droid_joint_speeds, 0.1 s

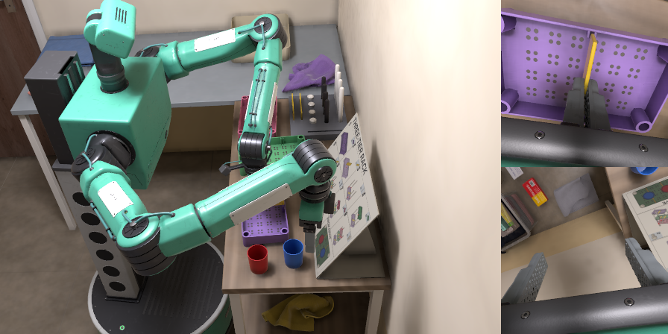R joints 114 52 -96 80 -78 105 -147, 636 -396 339, -1 0 -100, 6 100 0, 88. L joints 108 6 -116 108 101 -63 106, 450 -60 85, 0 0 -100, -19 98 0, 3. Torso joints 567. Base. Camera 677 -1195 1269, -15 72 -67, 99 15 -7

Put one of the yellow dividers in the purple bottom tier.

[0.00, 0.00, 0.00, 0.00, 0.00, 0.00, 0.00, 0.20, 0.00, 0.00, 0.00, 0.00, 0.00, 0.00, 0.00, 1.00, 0.000, 0.000, 0.000, 0.00]
